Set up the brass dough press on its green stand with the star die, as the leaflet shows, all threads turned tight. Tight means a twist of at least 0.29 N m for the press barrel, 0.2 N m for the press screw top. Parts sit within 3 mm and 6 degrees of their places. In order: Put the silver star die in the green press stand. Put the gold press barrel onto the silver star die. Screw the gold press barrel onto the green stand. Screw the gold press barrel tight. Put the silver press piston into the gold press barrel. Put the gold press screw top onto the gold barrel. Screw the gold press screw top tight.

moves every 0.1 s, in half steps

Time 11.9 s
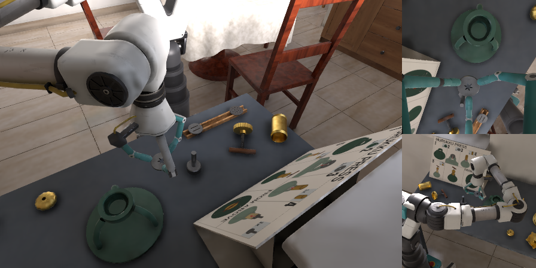C548 R478613326501600499456502590040t500474666i523513667m477513667e387543337

R413494412
R415496416
R426500426
R443508443
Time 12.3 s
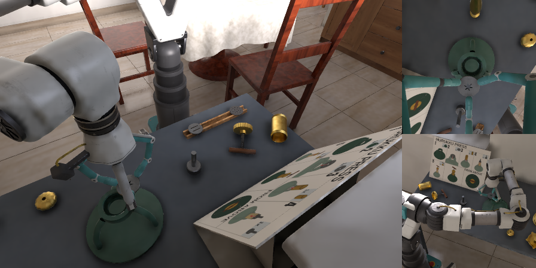C548 R461613309501600499456502590040t500474666i523513667m477513667e377542342

R464510464
R484506483
hold
R500498500
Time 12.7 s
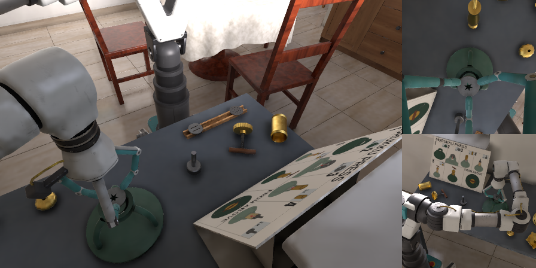C548 R456614304501600498456502590040t500474666i523513667m477513667e375542344

hold
hold
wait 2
R500508504
R498520505
